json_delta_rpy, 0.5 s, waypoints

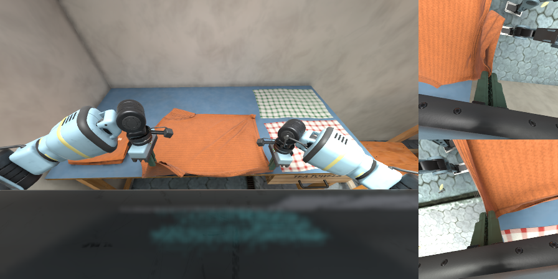R 376 -282 869, -13 2 -99, 99 -3 -13, 3. L 341 212 973, -13 1 -99, -99 2 13, 4. Base. Head 0 52. Camera 82 0 1438, 62 0 -78, 0 -100 0

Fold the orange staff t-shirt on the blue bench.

{"right": {"position": {"x": 23.5, "y": -1.2, "z": 14.7}, "rotation": {"roll": 0.0, "pitch": 3.5, "yaw": 0.0}, "grip": 0.05}, "left": {"position": {"x": 63.5, "y": -1.2, "z": 42.1}, "rotation": {"roll": 0.0, "pitch": 3.7, "yaw": 0.0}, "grip": 0.05}, "head": {"pan": -0.1, "tilt": -0.1}}
